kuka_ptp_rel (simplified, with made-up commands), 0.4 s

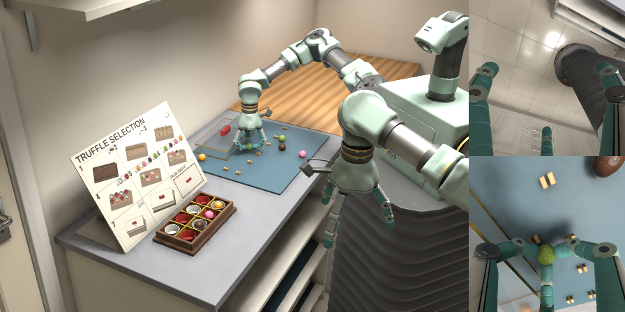R joints 52 104 -79 102 -107 73 85, 249 -618 878, 0 0 -100, 30 95 0, 22, tips 0 -20 132, 17 9 132, -16 9 132. L joints 114 43 -85 112 -111 128 -63, 409 192 1158, 0 0 -100, 0 -100 0, 142, tips 0 82 147, 71 -41 147, -71 -41 147. Torso joints 379. Base. Camera 946 860 1786, -34 -79 -50, -92 40 0

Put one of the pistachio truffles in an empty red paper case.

R: PTP_REL {A1 2.25, A2 2.25, A3 4.67, A4 1.35, A5 -1.34, A6 8.42, A7 -3.48}
R: GRIP(7.4)
L: PTP_REL {A1 0.07, A2 -0.05, A3 -0.02, A4 -0.10, A5 0.02, A6 0.06, A7 -0.07}
